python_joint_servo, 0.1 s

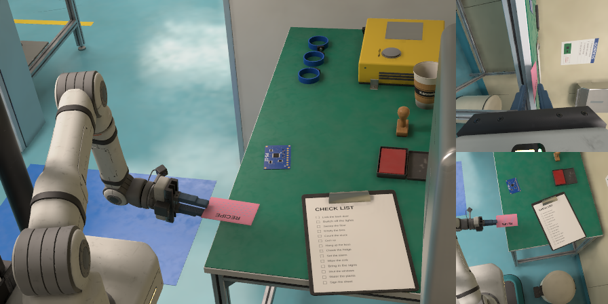R joints -103 73 95 -72 87 79, 164 478 1, 99 -6 -12, 12 -2 99, 23. Torso joints 533. Camera 637 -723 1164, -25 75 -61, 97 24 -9
arm.servo_j([-1.805, 1.277, 1.663, -1.256, 1.511, 1.386])
arm.gripper.move(0.023)
torso.move(0.533)

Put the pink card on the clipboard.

arm.servo_j([-1.791, 1.324, 1.637, -1.295, 1.592, 1.399])
